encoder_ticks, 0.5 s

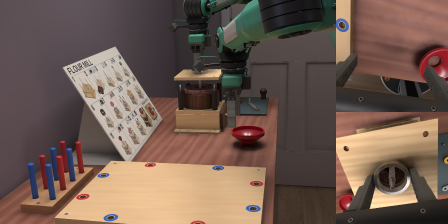R joints 100 26 -100 98 -82 83 -108, 574 -63 1002, -1 0 -100, -1 -100 0, 57. L joints 99 59 -111 130 -96 76 -109, 428 249 925, 0 0 -100, -1 -100 0, 110. Torso joints 638. Base. Camera 317 1379 1253, 24 -93 -26, -97 -24 -6
3182,2340,906,3167,1114,2990,820,57,3170,2717,780,3532,958,2917,807,110,638,0,0,2048

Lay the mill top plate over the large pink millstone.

3171,2340,901,3168,1101,2981,822,47,3170,2717,780,3532,958,2917,807,110,638,0,0,2048
